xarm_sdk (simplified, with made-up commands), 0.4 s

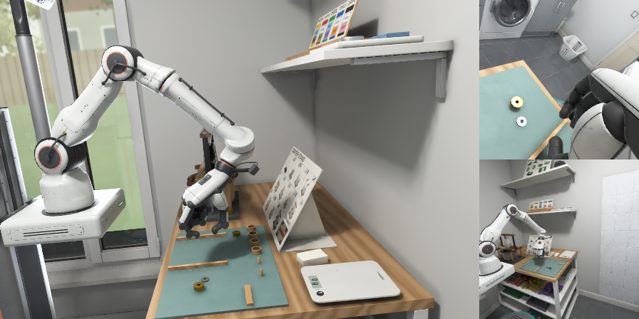R 501 -156 117, -4 1 -100, -92 -39 3, 20, tips 24 38 155, 24 96 156, 9 62 105, -14 57 94, -30 56 84. Base. Camera 589 -1141 554, 3 98 -21, 100 -5 -8
arm.set_servo_cartesian([500.8, -155.7, 117.2, 178.1, 1.3, -66.8])
arm.set_gripper_position(124)
arm.move_thumb(23.6, 37.5, 154.9)
arm.move_index(23.9, 95.9, 156.4)
arm.move_middle(9.1, 61.6, 105.0)
arm.move_ring(-13.9, 57.3, 93.6)
arm.move_little(-30.1, 55.6, 84.4)
base.move(0.0, 0.0, 0.0)

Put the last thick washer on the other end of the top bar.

arm.set_servo_cartesian([489.9, -210.4, 56.0, 179.9, 0.2, -77.0])
arm.move_thumb(23.7, 37.3, 154.9)
arm.move_index(23.4, 95.9, 156.3)
arm.move_middle(9.1, 62.3, 104.7)
arm.move_ring(-14.0, 57.4, 93.7)
arm.move_little(-29.7, 55.5, 84.3)
base.move(-0.1, 0.1, 0.0)
